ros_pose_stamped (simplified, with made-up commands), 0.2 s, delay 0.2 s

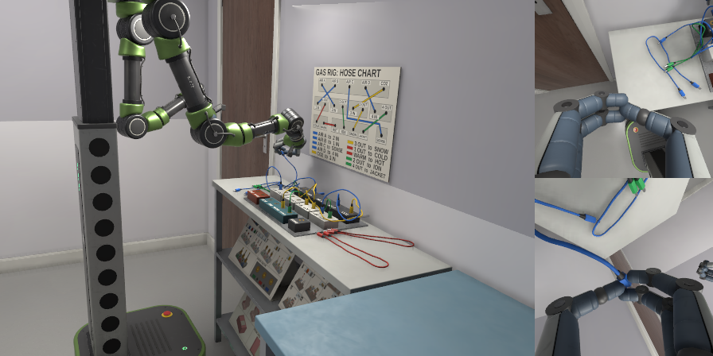R 628 -28 1008, 0 81 -58, -88 28 39, 0, tips 0 -8 127, 12 12 131, -12 -1 128. L 443 200 1050, 49 -13 -86, -31 -95 -3, 0, tips 0 3 127, 12 -4 129, -12 -4 129. Base. Camera -272 -1547 1334, 47 85 -24, 88 -47 3
right_pose: {position: {x: 0.6277, y: -0.0284, z: 1.0082}, orientation: {x: -0.453, y: 0.766, z: 0.392, w: 0.233}}
right_gripper: {position: 0.0000}
right_thumb: {thumb_x: 0.0000, thumb_y: -0.0080, thumb_z: 0.1270}
right_index: {index_x: 0.0115, index_y: 0.0122, index_z: 0.1313}
right_middle: {middle_x: -0.0115, middle_y: -0.0009, middle_z: 0.1283}
left_pose: {position: {x: 0.4427, y: 0.2001, z: 1.0498}, orientation: {x: 0.952, y: -0.153, z: 0.264, w: 0.028}}
left_gripper: {position: 0.0000}
left_thumb: {thumb_x: 0.0000, thumb_y: 0.0033, thumb_z: 0.1270}
left_index: {index_x: 0.0115, index_y: -0.0039, index_z: 0.1290}
left_middle: {middle_x: -0.0115, middle_y: -0.0040, middle_z: 0.1289}
base: {forward: 0.0000, left: 0.0000, turn_left: 0.000}

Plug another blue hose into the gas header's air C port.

right_pose: {position: {x: 0.6205, y: -0.0692, z: 1.0413}, orientation: {x: -0.395, y: 0.761, z: 0.443, w: 0.261}}
right_thumb: {thumb_x: 0.0000, thumb_y: -0.0021, thumb_z: 0.1239}
right_index: {index_x: 0.0115, index_y: 0.0028, index_z: 0.1258}
right_middle: {middle_x: -0.0115, middle_y: -0.0039, middle_z: 0.1266}
left_pose: {position: {x: 0.4933, y: 0.1064, z: 1.0078}, orientation: {x: 0.902, y: -0.297, z: 0.272, w: 0.158}}
left_thumb: {thumb_x: 0.0000, thumb_y: 0.0051, thumb_z: 0.1285}
left_index: {index_x: 0.0115, index_y: -0.0046, index_z: 0.1297}
left_middle: {middle_x: -0.0115, middle_y: -0.0047, middle_z: 0.1296}
base: {forward: 0.0001, left: 0.0000, turn_left: 0.000}
